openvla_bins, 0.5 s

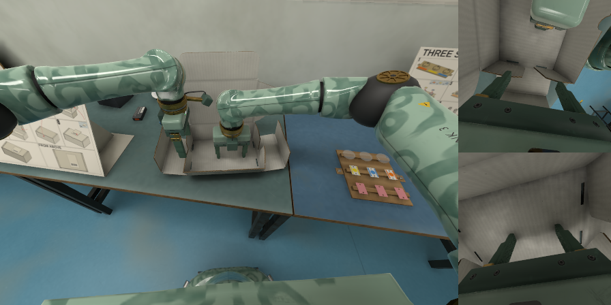R 7 7 565, 0 60 80, 100 -5 3, 80. L -139 -32 494, 0 68 74, 5 74 -67, 91. Base. Camera 469, 0 -61 -80

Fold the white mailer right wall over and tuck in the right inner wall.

128 128 128 128 128 128 186 128 126 135 151 127 128 124 128 128 128
